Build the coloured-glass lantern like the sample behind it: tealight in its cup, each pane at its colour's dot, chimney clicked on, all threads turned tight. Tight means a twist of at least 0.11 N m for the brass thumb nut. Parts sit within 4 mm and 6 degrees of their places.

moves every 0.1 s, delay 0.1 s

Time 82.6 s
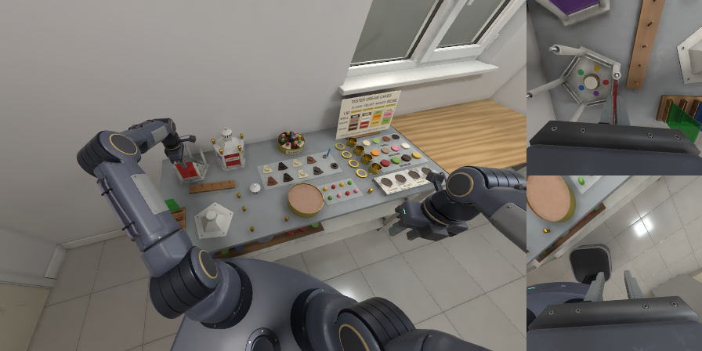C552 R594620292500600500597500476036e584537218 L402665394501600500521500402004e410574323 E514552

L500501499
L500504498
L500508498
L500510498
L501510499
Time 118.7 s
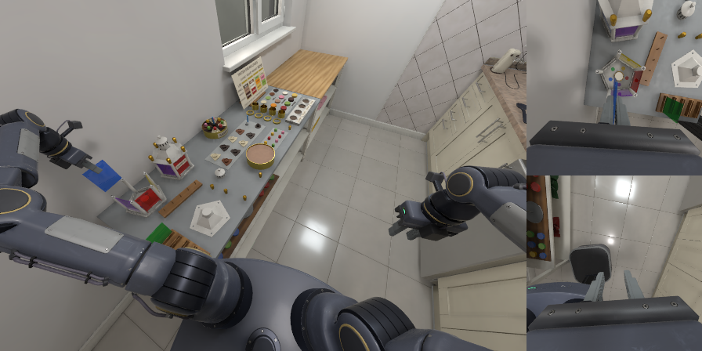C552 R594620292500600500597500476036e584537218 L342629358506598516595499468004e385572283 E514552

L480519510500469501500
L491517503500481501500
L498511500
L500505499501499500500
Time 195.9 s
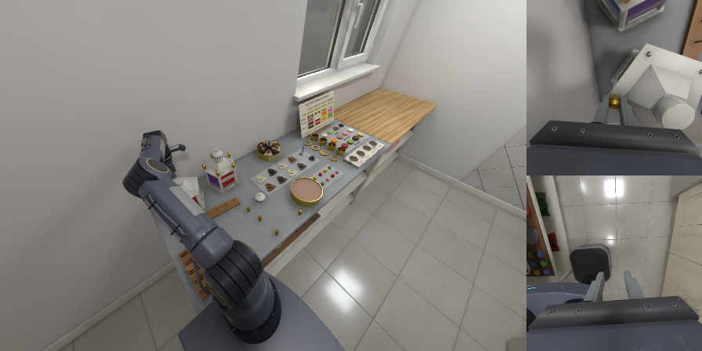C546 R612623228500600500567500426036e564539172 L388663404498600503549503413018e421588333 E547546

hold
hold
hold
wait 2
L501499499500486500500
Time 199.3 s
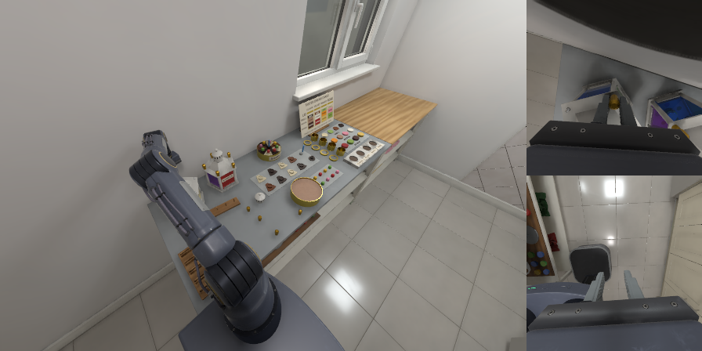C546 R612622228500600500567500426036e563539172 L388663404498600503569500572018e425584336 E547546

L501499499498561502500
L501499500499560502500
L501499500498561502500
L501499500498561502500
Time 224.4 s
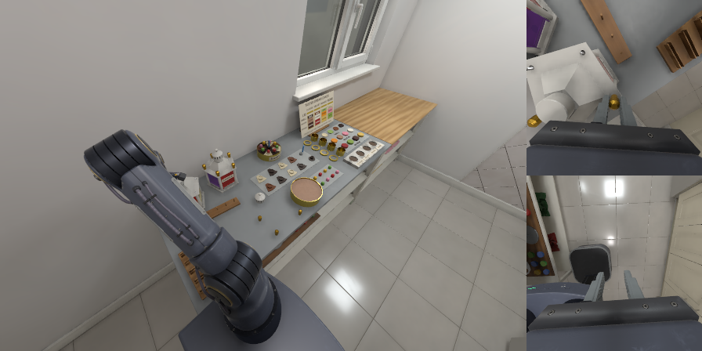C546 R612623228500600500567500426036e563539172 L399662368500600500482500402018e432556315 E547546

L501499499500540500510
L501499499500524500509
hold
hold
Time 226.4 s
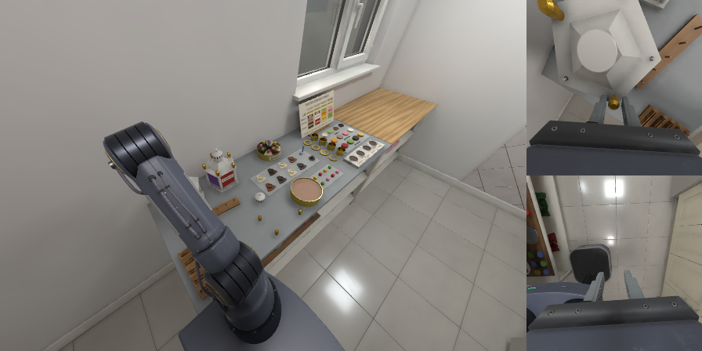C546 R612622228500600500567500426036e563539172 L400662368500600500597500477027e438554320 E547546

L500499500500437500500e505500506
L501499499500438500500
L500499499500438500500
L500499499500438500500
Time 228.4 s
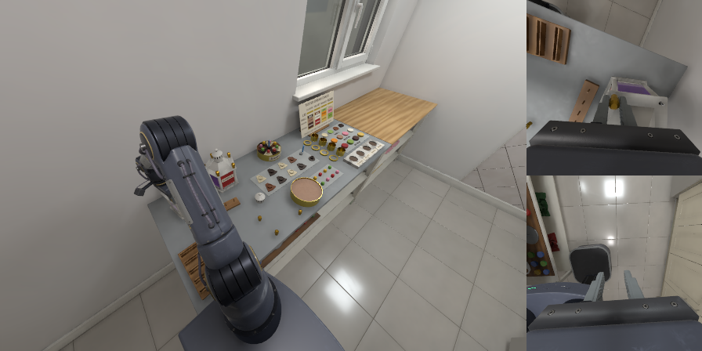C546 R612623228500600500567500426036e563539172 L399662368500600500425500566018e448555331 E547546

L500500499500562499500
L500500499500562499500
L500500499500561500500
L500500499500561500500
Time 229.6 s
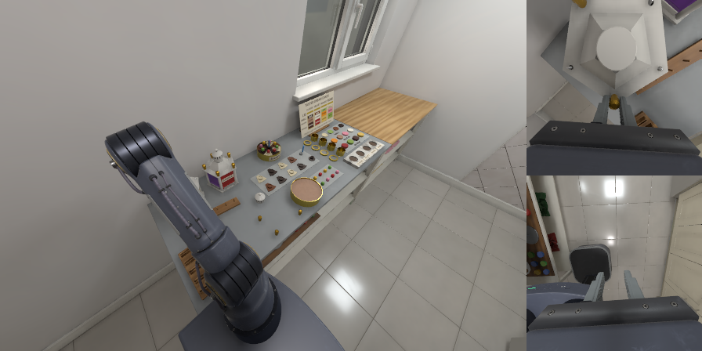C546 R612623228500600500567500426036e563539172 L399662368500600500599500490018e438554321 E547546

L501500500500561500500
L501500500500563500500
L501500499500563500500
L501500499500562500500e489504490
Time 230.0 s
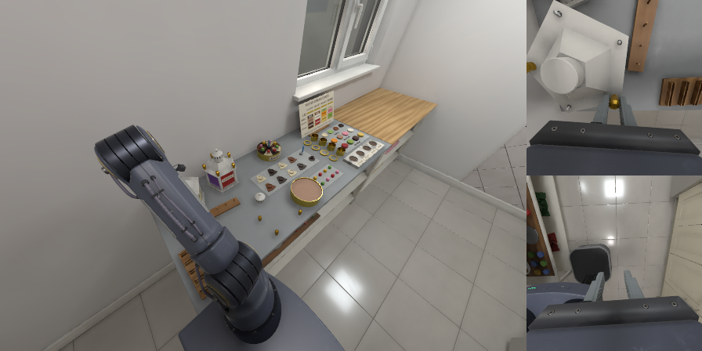C546 R612623228500600500567500426036e563539172 L399662368500600500546500411018e435555318 E547546

L501500499500562500500
L501500499500562500500
L501500499500554500500
L501500499500541500510
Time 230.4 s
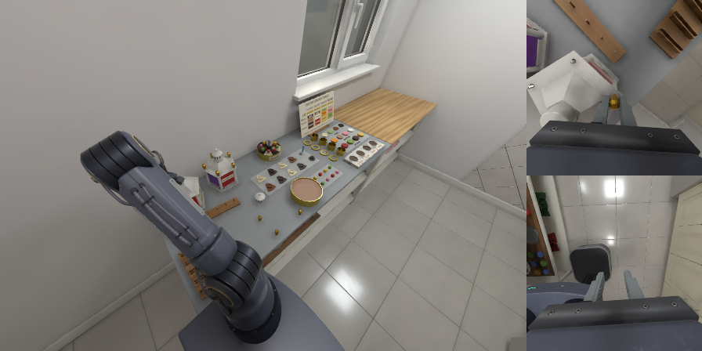C546 R612622228500600500567500426036e563539172 L399662368500600500463500407018e432556314 E547546

L501500499500524500509
hold
hold
L500499500
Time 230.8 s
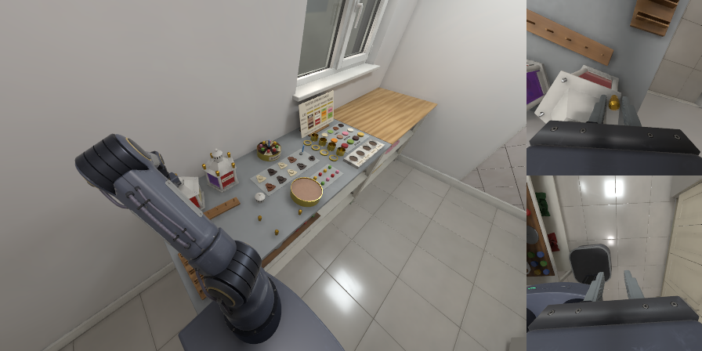C546 R612622228500600500567500426036e563539172 L400662368500600500438500422027e430556313 E547546

hold
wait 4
L500499499500486500500
L500499499500469500500
L500499500500454500500
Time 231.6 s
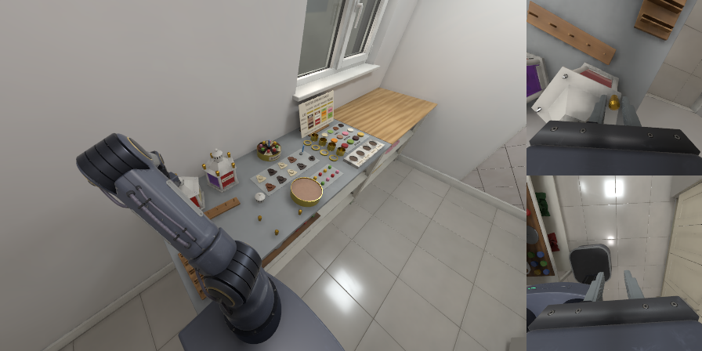C546 R612622228500600500567500426036e563539172 L399662368500600500449500414027e430556313 E547546

L501499500500444500500
L501499499500440500500
L500500499500439500500e506498507
L500499499500437500500
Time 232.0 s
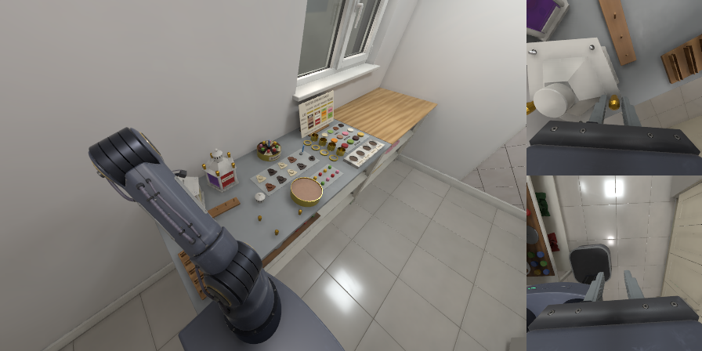C546 R612622228500600500567500426036e563539172 L400662368500600500524500403027e434555316 E547546

L500499499500437500500
L501499500500438500500
L500500500500439500500
L500500499500438500500
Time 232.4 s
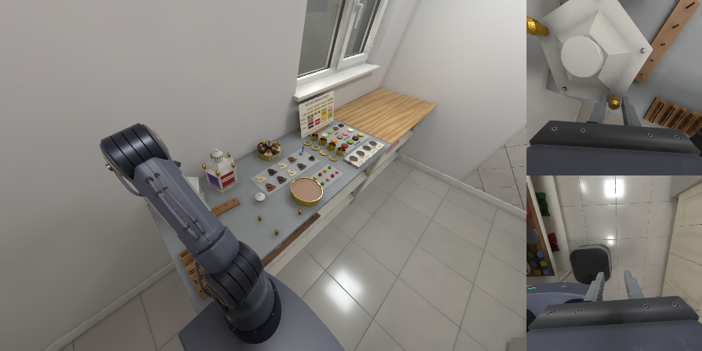C546 R612623228500600500567500426036e563539172 L399663368500600500590500456027e437555320 E547546

L500499499500437500500
L501499499500437500500
L501499499500438500500e505500505
L500499499500439500500
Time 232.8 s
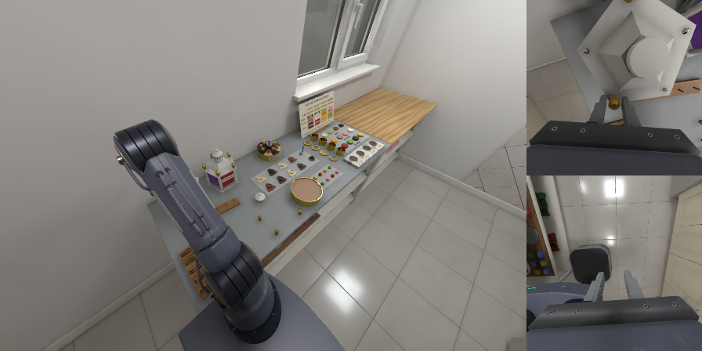C546 R612623228500600500567500426036e563539172 L399663368500600500591500542027e441554323 E547546

L500499499500437500500
L500499500500437500500
L501500499500438500500
L500500499500439500500
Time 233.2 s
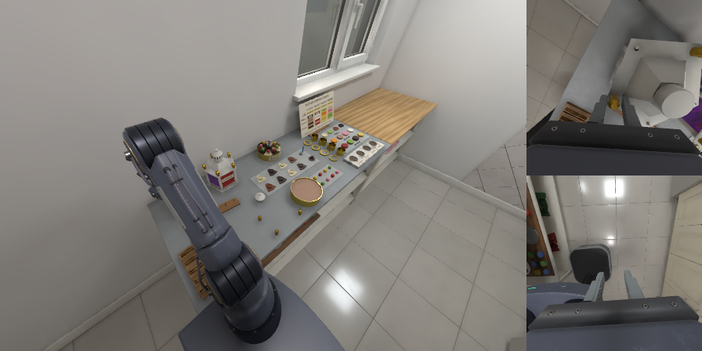C546 R612623228500600500567500426036e563539172 L399662368500600500525500597027e443554326 E547546

L500500499500439500500
L500499499500437500500
L501499499500437500500e507501505
L501499499500438500500
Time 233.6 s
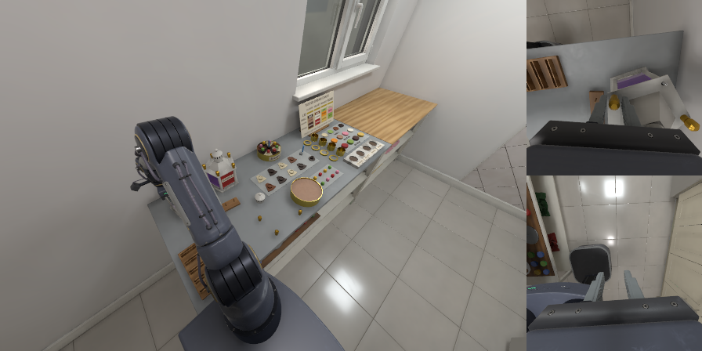C546 R612623228500600500567500426036e563539172 L399662368501600500442500581027e447555329 E547546

L500499499500440500488
L500499500500448500500
L500500500500461500500
L500499499500491501500
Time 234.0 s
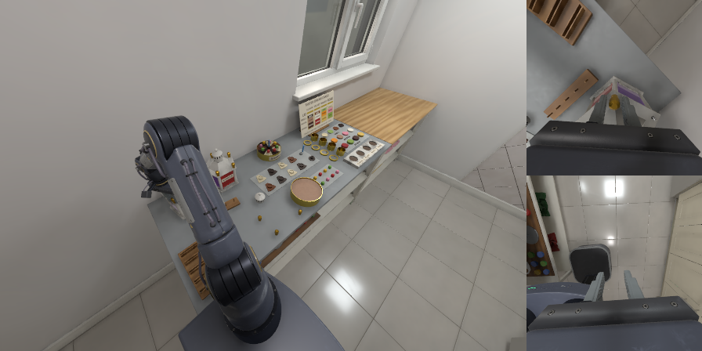C546 R612622228500600500567500426036e563539172 L399662368501600500401501516027e449555332 E547546

L500499499500521501500
L501499499500544500500
L500499499500556500500
L500499499500562500497
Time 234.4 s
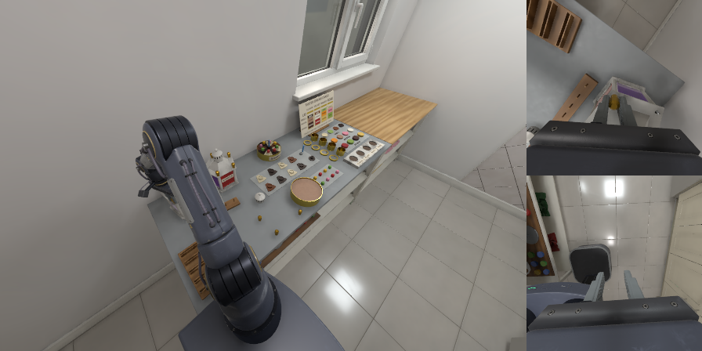C546 R612622228500600500567500426036e563539172 L399662368500600500413500548018e449555331 E547546

L500499499500561500497e489498490
L500499499500563500497
L500499499500562499500
L500499499500562499500
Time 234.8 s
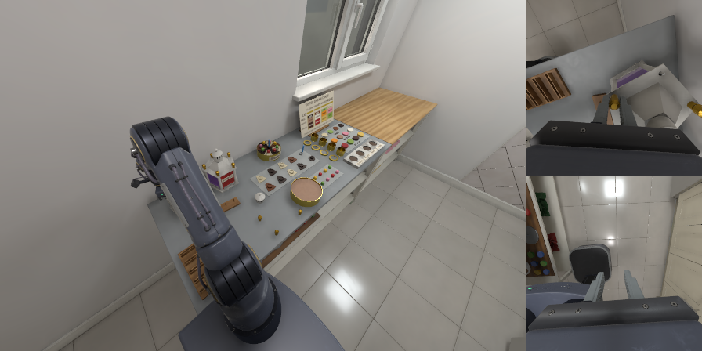C546 R612622228500600500567500426036e563539172 L399663368500600500481500598018e445554328 E547546

L500499499500562500500
L500499499500562500500
L500499500500562500500
L500499500500563500500
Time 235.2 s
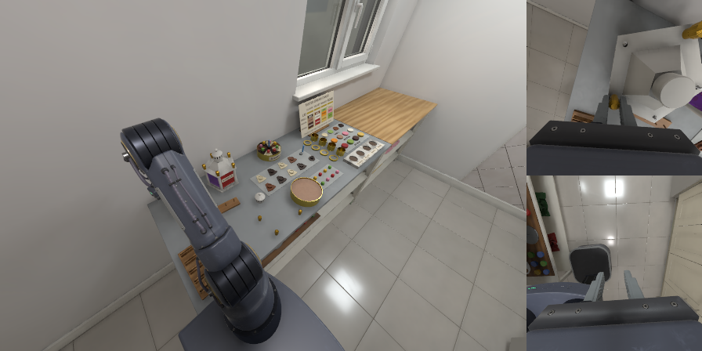C546 R612623228500600500567500426036e563539172 L399663368500600500563500578018e443554325 E547546

L500499500500563500500e490500490
L500499500500562500497
L500499500500561500500
L500499500501563500500
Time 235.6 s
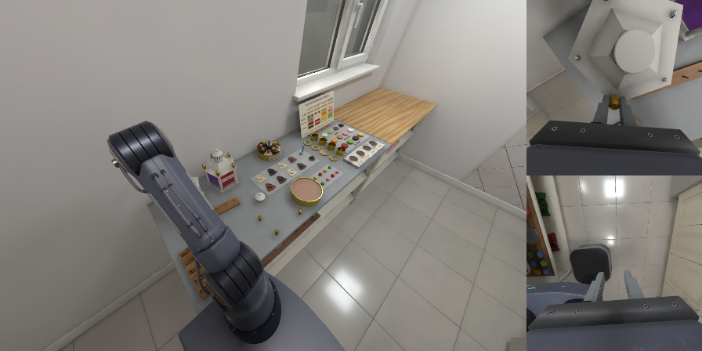C546 R612623228500600500567500426036e563539172 L399663368500600500600500500018e439554322 E547546

L501499500501562499500
L501499500500562500500
L501499500500563500500
L501499500500562500500
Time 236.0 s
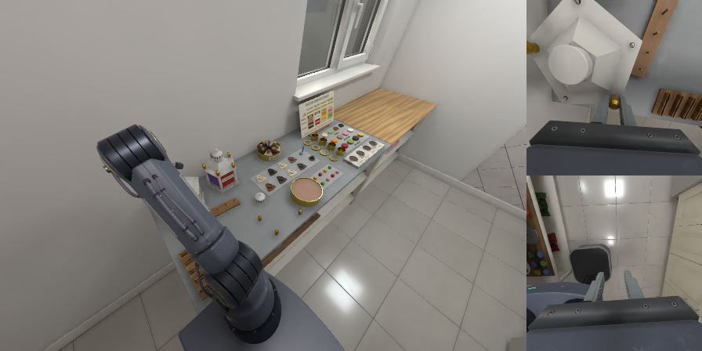C546 R612622228500600500567500426036e563539172 L399663368500600500564500423018e436555319 E547546

L501499500500562500500e489503490
L501500499500562500497
L501500499500560500500
L501499499500553499497
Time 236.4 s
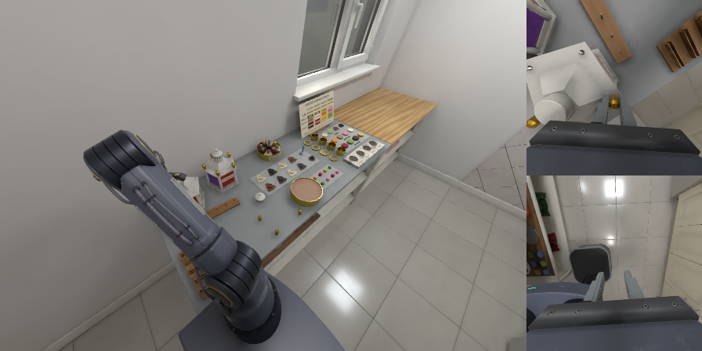C546 R612623228500600500567500426036e563539172 L399663368500600500482500402018e432556315 E547546

L501499499500540499509
L501499499500523500500
hold
L500499500500502500500
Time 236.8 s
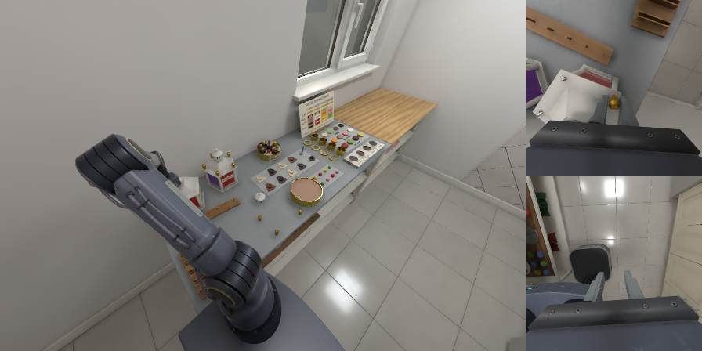C546 R612623228500600500567500426036e563539172 L400663368500600500438500421027e430557313 E547546

hold
L500500499
hold
hold
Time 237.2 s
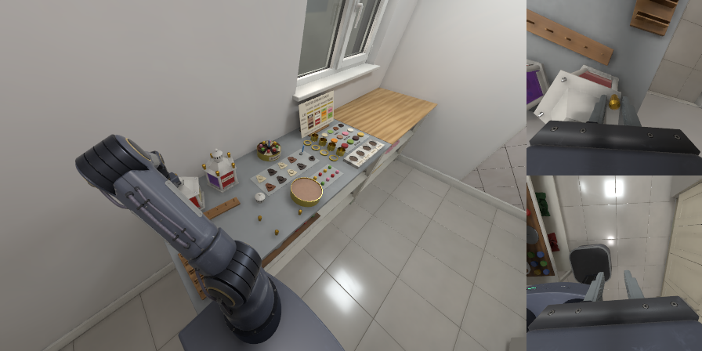C546 R612623228500600500567500426036e563539172 L399663368500600500438500422027e429557313 E547546

hold
L500499500501485500500
L501499500501469500500
L501499499500454500500
L501499499500444500500
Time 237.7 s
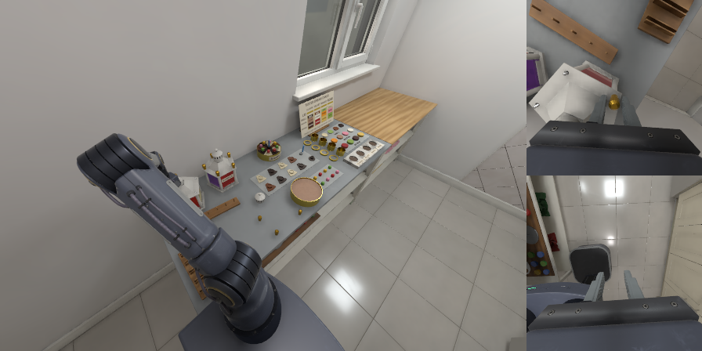C546 R612623228500600500567500426036e563539172 L399663368500600500449501414027e430556314 E547546

L500499500500439500500
L500499499500438500500
L500499499500438500500e506499507
L500499499500439500500
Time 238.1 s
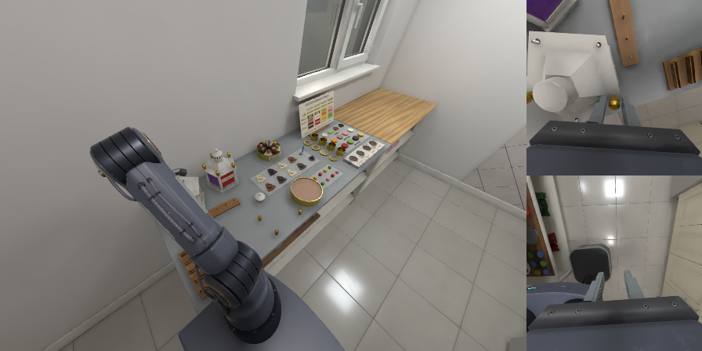C546 R612623228500600500567500426036e563539172 L399663368500600500535500406027e435555317 E547546

L500500499500439500500
L500499500500437500500
L501499500500438500500
L501499499500438500500
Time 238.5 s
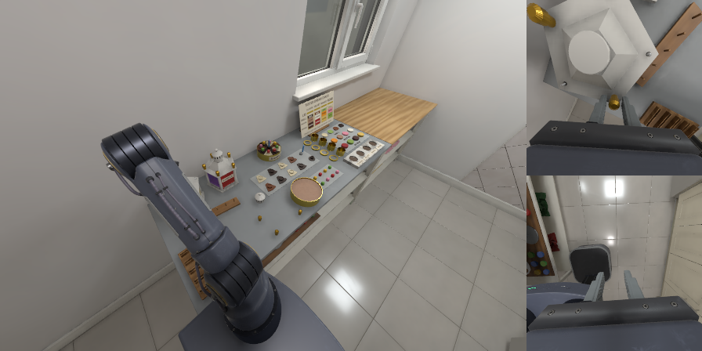C546 R612623228500600500567500426036e563539172 L399663368500600500594500467027e438555320 E547546

L501500499500437499500
L500499499500437499500
L500499499500439500500e505501506
L500499499500439500500
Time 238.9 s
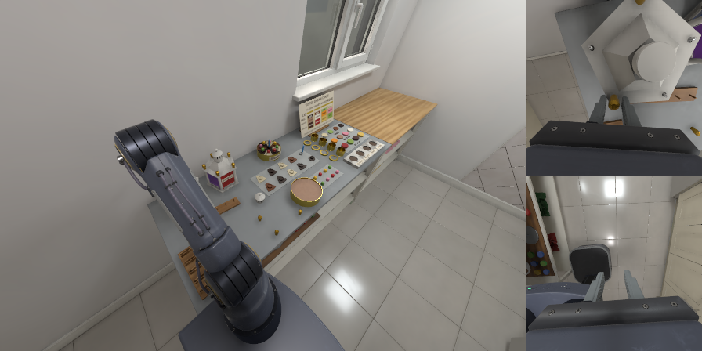C546 R612623228500600500567500426036e563539172 L399663368501600500591499542027e441554324 E547546

L500500499500437500500
L500499500500437500500
L501499500500438500500
L501499499500437500500
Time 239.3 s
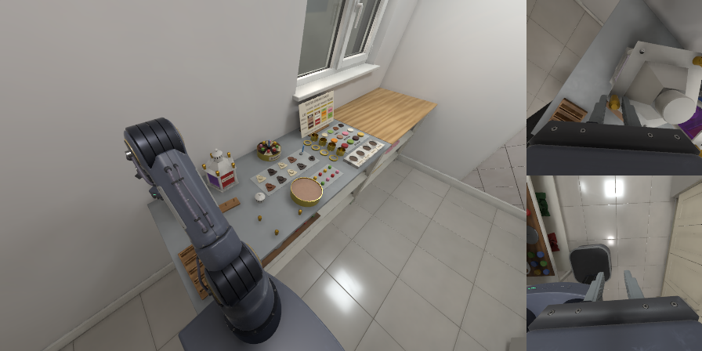C546 R612622228500600500567500426036e563539172 L399663368500600500516500599027e444554327 E547546

L500500499500437500500
L500500499500437500500e506502507
L500499499500438500500
L500499499500440500483
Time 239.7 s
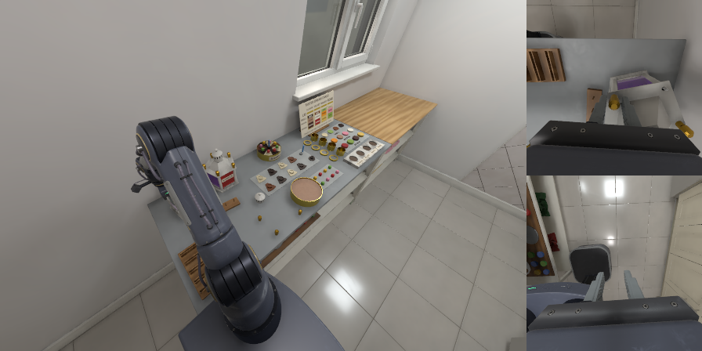C546 R612622228500600500567500426036e563539172 L399663368500600500433500575027e447555330 E547546

L501499499500448500500
L501499499500462500500
L500499499500490500500
L500500499500520500500
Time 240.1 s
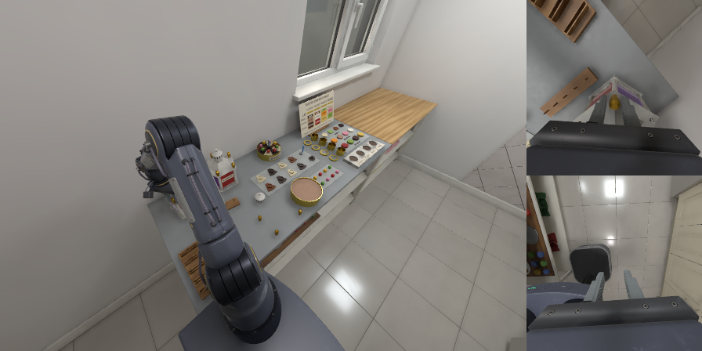C546 R612622228500600500567500426036e563539172 L399662368500600500401500512020e450556332 E547546

L500500499500545500500
L500500499500557500500
L500500499500562500492e489498490
L500500499500563500500
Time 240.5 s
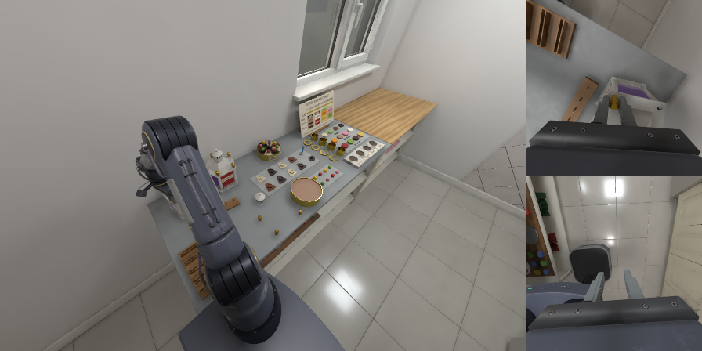C546 R612622228500600500567500426036e563539172 L399663368500600500412500548018e448555331 E547546

L500500499500562500500
L500500500500561500500
L500500500500563500500
L500500500500562500500
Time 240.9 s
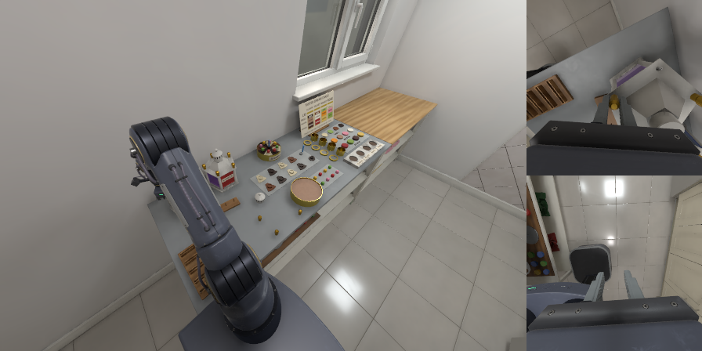C546 R612623228500600500567500426036e563539172 L399663368500600500492500600018e445554327 E547546

L500499500500562500500
L500499499500561500500
L500499499500563500500e490500491
L500499500500563500500
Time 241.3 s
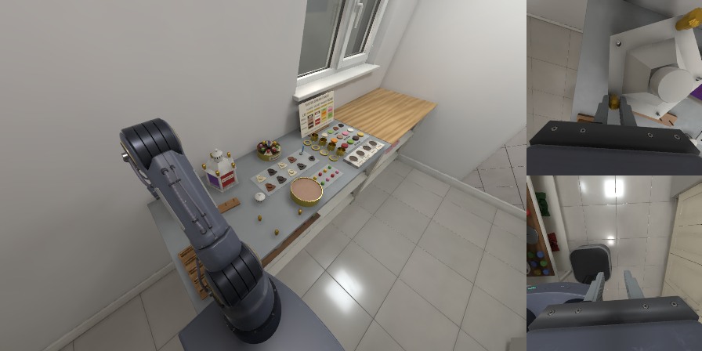C546 R612623228500600500567500426036e563539172 L399663368500600500571500570018e442554325 E547546

L500499500500563500500
L500499500500562500500
L500499500500562500500
L500499500500563500500
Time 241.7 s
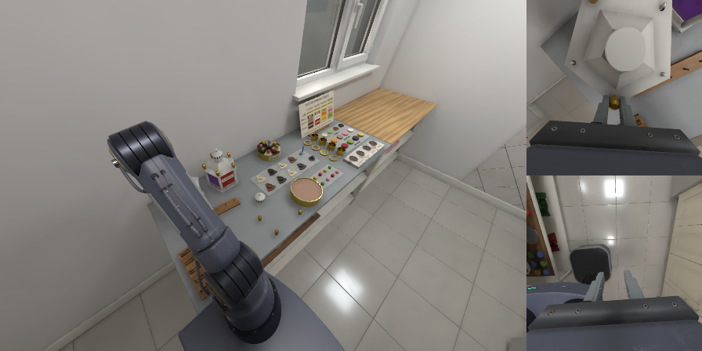C546 R612623228500600500567500426036e563539172 L399663368500600500600500491018e438554321 E547546

L500499500500563500500e490502490
L500499500500563500500
L500499500500562500500
L500499500500562500500
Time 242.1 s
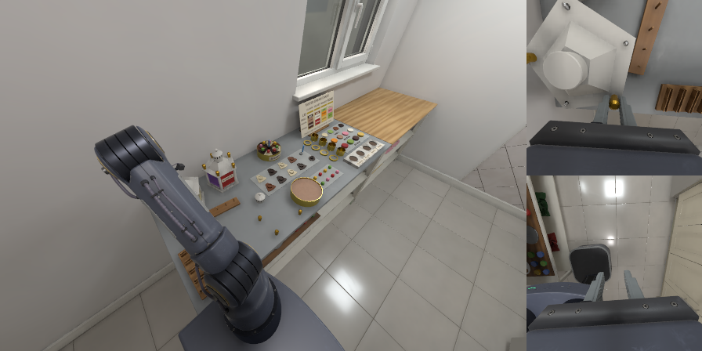C546 R612622228500600500567500426036e563539172 L399663368500600500556500417018e435555318 E547546

L500499500500563500500
L500499500500561500500
L500499500500553500500
L501499500500543500500
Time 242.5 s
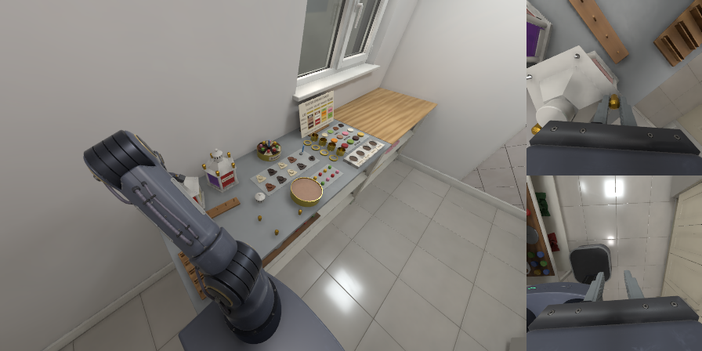C546 R612622228500600500567500426036e563539172 L399663368500600500474500404019e432556315 E547546

L501499499501525500500
hold
L501499499500502500500
hold
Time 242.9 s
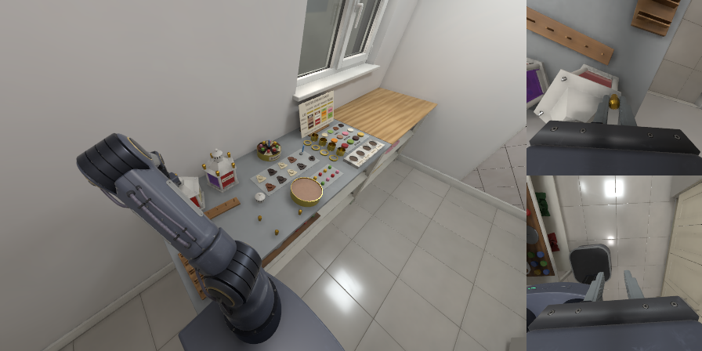C546 R612622228500600500567500426036e563539172 L399663368500600500439500421018e430556313 E547546

hold
L500499499500501500514
hold
hold
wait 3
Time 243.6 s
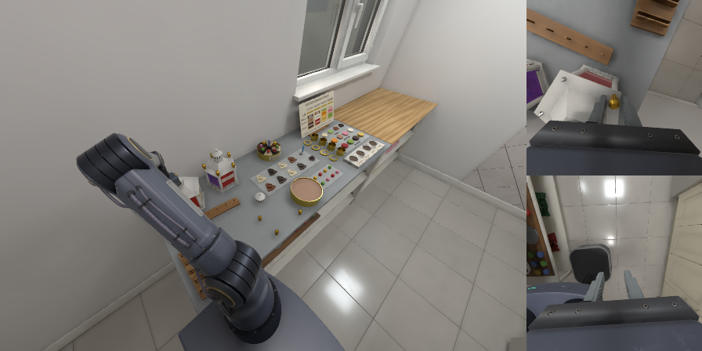C546 R612622228500600500567500426036e563539172 L399662368500600500438500422032e430556313 E547546

L501499500
L501493500
L501484499500499500509e503494495
L504473499500498500500
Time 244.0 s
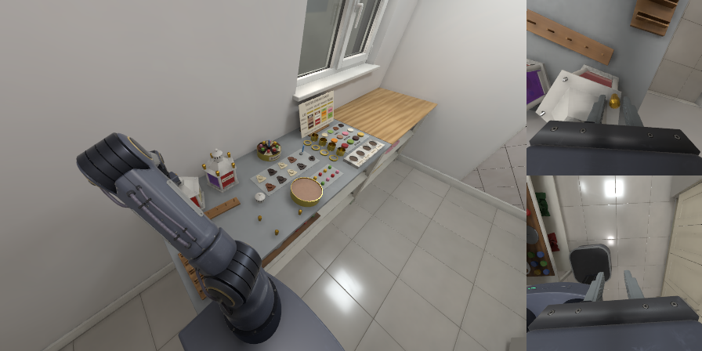C546 R612622228500600500567500426036e563539172 L400661368500600500438500422032e430556313 E547546

L511469498500497500500
L529479498500493500500
L547494498500489500500
L560507497500484500500e530484504
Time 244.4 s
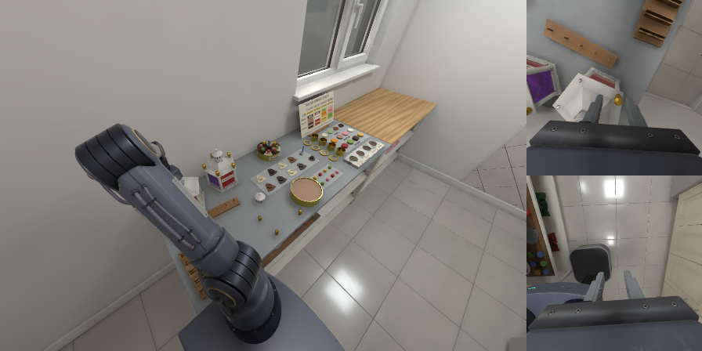C546 R612623228500600500567500426036e563539172 L407652367500600500444500417041e437550310 E547546

L566514497500481500500
L568518496500478499500
L567519496500477499500
L568519496500475500500
